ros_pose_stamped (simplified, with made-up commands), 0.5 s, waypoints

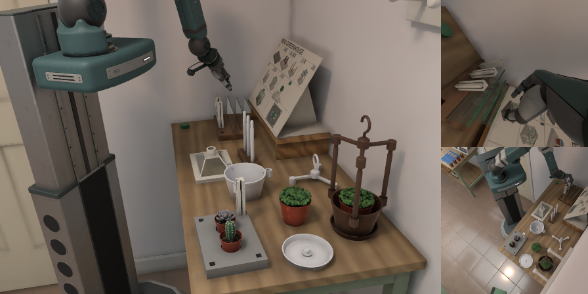R 208 565 202, 49 19 -85, -37 93 -1, 18, tips 15 23 124, 15 70 125, 7 43 74. Base. Camera 777 -799 652, -37 82 -43, 92 39 -5
pose: {position: {x: 0.2080, y: 0.5654, z: 0.2018}, orientation: {x: -0.181, y: 0.945, z: 0.048, w: 0.267}}
gripper: {position: 0.0181}
thumb: {thumb_x: 0.0147, thumb_y: 0.0235, thumb_z: 0.1239}
index: {index_x: 0.0154, index_y: 0.0700, index_z: 0.1253}
middle: {middle_x: 0.0066, middle_y: 0.0432, middle_z: 0.0741}
base: {forward: 0.0000, left: 0.0000, turn_left: 0.000}

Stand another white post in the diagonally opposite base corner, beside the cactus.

pose: {position: {x: 0.1357, y: 0.6090, z: 0.1509}, orientation: {x: -0.243, y: 0.930, z: 0.069, w: 0.266}}
gripper: {position: 0.0182}
thumb: {thumb_x: 0.0148, thumb_y: 0.0234, thumb_z: 0.1239}
middle: {middle_x: 0.0065, middle_y: 0.0435, middle_z: 0.0734}
